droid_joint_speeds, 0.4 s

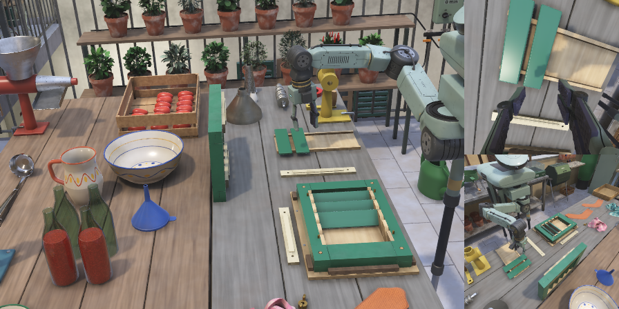R joints 89 109 -79 99 111 -103 -91, 598 -290 976, -10 -2 -99, -96 -25 10, 54. Torso joints 618. Base. Camera 866 1417 1848, 0 -87 -50, -100 3 -5

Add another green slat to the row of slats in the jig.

[0.10, -0.15, -0.13, -0.36, -0.21, 0.18, -0.01, 0.55, -0.001, 0.000, 0.000, 0.000]
